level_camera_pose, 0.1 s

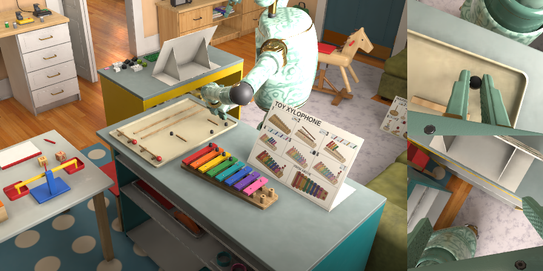R 133 745 2418, -41 91 5, 10 -1 99, 110. L 98 1089 1832, 31 87 39, 78 0 -62, 14. Base. Camera 1127, 0 55 84, 100 0 0
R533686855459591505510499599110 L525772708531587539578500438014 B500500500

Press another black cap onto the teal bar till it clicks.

R533686855459591505511499599110 L522767700531587539578500437000
